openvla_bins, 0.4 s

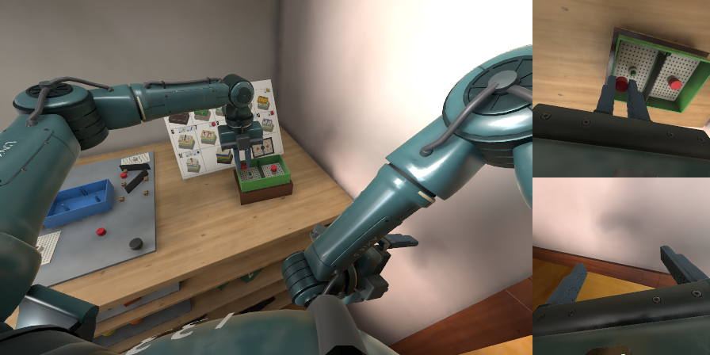R 249 171 401, 91 8 40, 24 -90 -37, 110. L -68 -39 603, -1 75 66, 96 -18 21, 17. Base. Camera 488, 0 -74 -67

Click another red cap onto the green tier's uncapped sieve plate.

128 128 128 128 128 128 255 140 126 136 127 129 127 1 128 128 128
